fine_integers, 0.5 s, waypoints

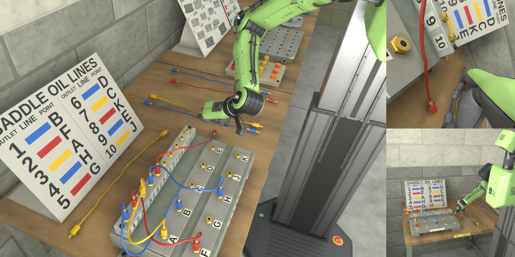R 87 -431 47, -52 -4 -86, 7 -100 0, 15, tips 17 26 106, 17 68 108, 7 44 74, -10 40 66. Base. Camera 860 -228 706, -71 -26 -65, -36 93 3
8650,-43055,4686,30036,1101,-8365,1508,1727,2588,10645,1716,6800,10751,653,4392,7385,-1002,4029,6609,0,0,0

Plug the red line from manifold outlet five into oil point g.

9090,-42526,593,30744,1621,-8552,1572,1796,2594,10720,1714,6801,10745,653,4395,7398,-1000,4031,6567,0,0,4
